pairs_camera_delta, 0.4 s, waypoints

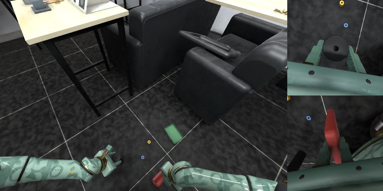R 113 432 616, -21 59 78, 64 69 -35, 19. L -157 359 660, 36 27 89, 65 62 -45, 49. Base. Head 0 54. Camera 1017, 0 -58 -81

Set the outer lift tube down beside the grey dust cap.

R: position x=+0 y=+0 z=+0 grip=-19 | L: position x=+0 y=-1 z=-1 grip=-10 | base forward=+33 left=-3 turn_left=+0.0
